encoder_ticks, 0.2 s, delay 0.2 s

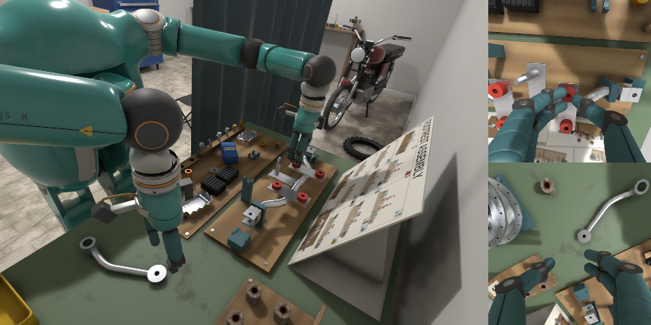R joints 106 56 -91 89 104 -78 -102, 521 -173 968, 0 1 -100, -90 44 1, 43, tips 0 -31 146, 12 29 146, -12 29 147. L joints 79 54 -52 74 80 -98 -55, 570 268 948, 1 0 -100, 0 100 0, 6, tips 0 11 145, 12 -13 147, -12 -10 147. Torso joints 471. Base. Camera 748 -351 1346, -40 71 -57, 83 54 9
3250,2690,1008,3057,3235,1160,886,43,0,-31,146,12,29,146,-12,29,147,2951,2659,1452,2892,2959,934,1421,6,0,11,145,12,-13,147,-12,-10,147,471,0,0,2048

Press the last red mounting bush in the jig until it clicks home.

3250,2688,1008,3053,3236,1159,884,43,0,-31,146,12,29,146,-12,29,147,2940,2653,1449,2887,2951,946,1418,4,0,10,145,12,-10,147,-12,-9,147,471,0,0,2048
